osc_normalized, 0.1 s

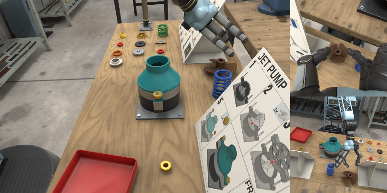R 1094 61 167, 66 12 -74, 19 -98 1, 48, tips 0 -37 176, 30 122 159, 0 34 178, -30 125 157. Base. Camera 775 -712 536, 2 78 -62, 99 -10 -9

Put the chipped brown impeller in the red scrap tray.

[0.012, 0.005, -0.066, -0.001, -0.011, 0.109, 0.37, 0.000, 0.000, 0.000, 0.000, 0.000, 0.000, 0.000, 0.000, 0.000, 0.000, 0.000, 0.000, 0.000, 0.000, 0.000]
